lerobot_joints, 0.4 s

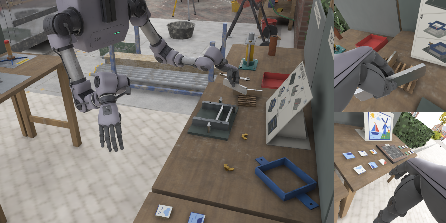R joints 12 -2 116 -24 -91 36, 499 -330 213, 14 2 -99, 73 -68 9, 96, tips 15 -12 123, 26 105 124, 5 106 125, -16 106 122, -40 102 103. L joints 1 30 98 -5 -74 91, 487 525 115, 35 -7 -93, -21 -98 0, 4, tips 15 -38 123, 21 -57 126, 5 -57 123, -12 -57 121, -30 -57 109. Torso joints 577. Base. Camera 1292 -936 890, -58 64 -50, 75 66 -3
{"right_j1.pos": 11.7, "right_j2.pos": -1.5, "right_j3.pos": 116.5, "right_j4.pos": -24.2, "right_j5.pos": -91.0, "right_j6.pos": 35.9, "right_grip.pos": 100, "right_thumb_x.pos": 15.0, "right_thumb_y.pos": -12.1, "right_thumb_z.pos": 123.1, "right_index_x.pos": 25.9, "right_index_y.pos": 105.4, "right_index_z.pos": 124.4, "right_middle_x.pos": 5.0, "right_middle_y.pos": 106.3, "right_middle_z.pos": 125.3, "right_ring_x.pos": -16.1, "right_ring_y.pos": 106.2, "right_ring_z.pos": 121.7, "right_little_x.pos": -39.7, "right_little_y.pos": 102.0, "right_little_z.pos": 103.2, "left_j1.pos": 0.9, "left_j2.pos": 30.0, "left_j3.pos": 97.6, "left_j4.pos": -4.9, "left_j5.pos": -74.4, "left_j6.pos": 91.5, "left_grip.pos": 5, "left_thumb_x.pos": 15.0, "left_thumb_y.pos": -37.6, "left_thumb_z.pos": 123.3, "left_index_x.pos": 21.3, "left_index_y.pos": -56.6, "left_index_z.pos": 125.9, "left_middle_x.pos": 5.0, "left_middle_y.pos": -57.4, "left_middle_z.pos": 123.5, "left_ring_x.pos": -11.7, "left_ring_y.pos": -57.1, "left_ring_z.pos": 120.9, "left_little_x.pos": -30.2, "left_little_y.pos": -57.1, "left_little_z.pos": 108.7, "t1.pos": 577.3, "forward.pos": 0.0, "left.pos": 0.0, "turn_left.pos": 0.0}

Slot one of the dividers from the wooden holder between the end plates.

{"right_j1.pos": 11.7, "right_j2.pos": -1.6, "right_j3.pos": 116.4, "right_j4.pos": -24.3, "right_j5.pos": -90.9, "right_j6.pos": 35.9, "right_grip.pos": 100, "right_thumb_x.pos": 15.0, "right_thumb_y.pos": -12.0, "right_thumb_z.pos": 123.1, "right_index_x.pos": 25.9, "right_index_y.pos": 105.4, "right_index_z.pos": 124.4, "right_middle_x.pos": 5.0, "right_middle_y.pos": 106.3, "right_middle_z.pos": 125.3, "right_ring_x.pos": -16.1, "right_ring_y.pos": 106.2, "right_ring_z.pos": 121.8, "right_little_x.pos": -39.7, "right_little_y.pos": 102.0, "right_little_z.pos": 103.2, "left_j1.pos": -2.9, "left_j2.pos": 26.9, "left_j3.pos": 106.8, "left_j4.pos": -0.8, "left_j5.pos": -70.7, "left_j6.pos": 76.4, "left_grip.pos": 0, "left_thumb_x.pos": 18.7, "left_thumb_y.pos": -64.4, "left_thumb_z.pos": 110.7, "left_index_x.pos": 19.3, "left_index_y.pos": -35.7, "left_index_z.pos": 116.6, "left_middle_x.pos": 5.0, "left_middle_y.pos": -53.7, "left_middle_z.pos": 121.8, "left_ring_x.pos": -11.1, "left_ring_y.pos": -55.6, "left_ring_z.pos": 120.2, "left_little_x.pos": -31.0, "left_little_y.pos": -56.3, "left_little_z.pos": 108.6, "t1.pos": 577.5, "forward.pos": 0.0, "left.pos": 0.0, "turn_left.pos": 0.0}
